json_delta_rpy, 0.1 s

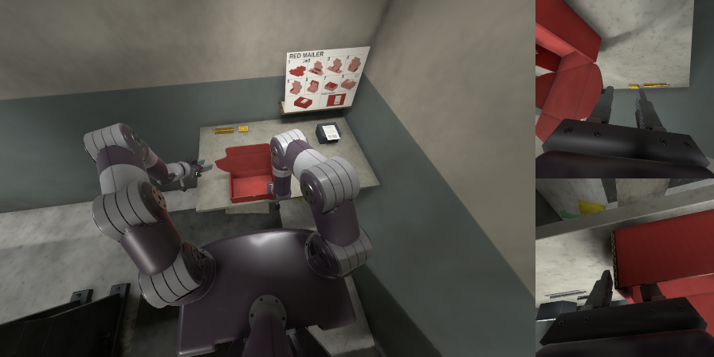R 452 -111 38, 60 0 -80, 0 100 0, 45. L 545 215 155, 59 -50 -64, 64 76 0, 40. Base. Camera 10 -9 865, 50 -7 -86, -14 -99 0

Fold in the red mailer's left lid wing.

{"left": {"position": {"x": 3.6, "y": -6.2, "z": 0.7}, "rotation": {"roll": 0.0, "pitch": -0.2, "yaw": -0.5}}}
